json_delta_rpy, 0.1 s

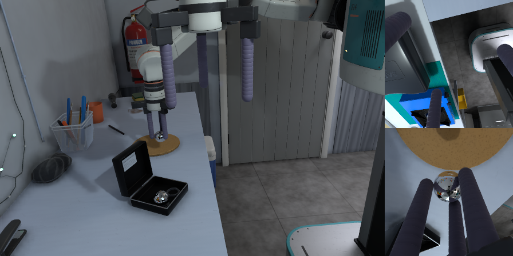R 741 -71 80, 0 0 -100, -28 -96 0, 38. L 609 367 339, 0 0 -100, 0 -100 0, 116. Camera 644 812 465, -1 -92 -39, -100 4 -7

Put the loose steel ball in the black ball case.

{"right": {"position": {"x": -7.2, "y": 21.3, "z": 3.3}, "grip": 0.24}}
